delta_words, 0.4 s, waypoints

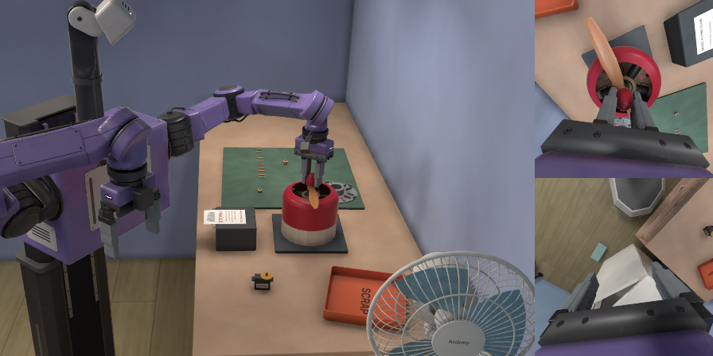R -230 665 1044, 0 100 0, 57 0 82, 94. L 146 825 1612, 0 100 0, -86 0 52, 27. Base. Camera 1803, 1 45 89, 100 -3 0

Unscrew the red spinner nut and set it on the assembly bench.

R right 0 L right 0 ccw 2 close 8 B500500500
